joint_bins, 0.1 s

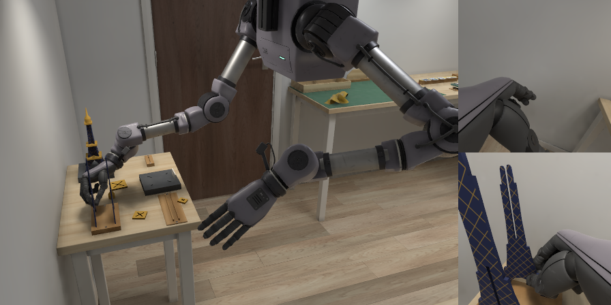R joints 27 -6 57 43 -40 -11, 646 -69 61, 12 65 -75, 99 0 16, 0, tips 15 41 123, 21 53 125, 5 52 125, -11 40 61, -27 37 55. L joints -47 47 131 -6 -32 102, 348 331 192, 37 -53 -77, -82 -58 0, 96, tips 15 12 123, 26 -105 124, 5 -106 125, -16 -106 122, -40 -102 103. Torso joints 639. Base. Camera 557 1052 700, -28 -87 -41, -95 31 -1

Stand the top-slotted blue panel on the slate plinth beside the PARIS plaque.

128 128 129 127 128 129 0 128 128 128 128 128 128 128 128 128 128 128 128 128 128 128 128 128 128 128 128 128 255 128 128 128 128 128 128 128 128 128 128 128 128 128 128 128 128 128 128 128
